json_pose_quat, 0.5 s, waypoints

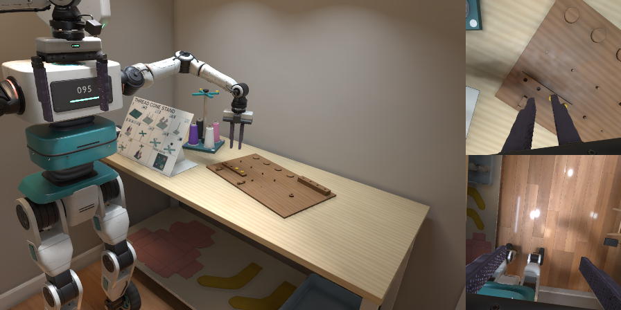R 410 -162 458, 0 0 -100, 0 -100 0, 128. L 305 617 127, -1 -1 -100, 87 50 -1, 27. Base. Camera 1185 -557 701, -56 73 -39, 78 63 6
{"right": {"position": [0.410, -0.162, 0.458], "rotation": [0.001, -1.000, 0.001, -0.001], "gripper": 0.128}, "left": {"position": [0.305, 0.617, 0.127], "rotation": [0.001, -0.501, -0.865, 0.005], "gripper": 0.027}, "base": [0.000, 0.000, 0.000]}

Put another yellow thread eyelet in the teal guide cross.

{"left": {"position": [0.332, 0.602, 0.069], "rotation": [0.000, -0.498, -0.867, 0.002]}}
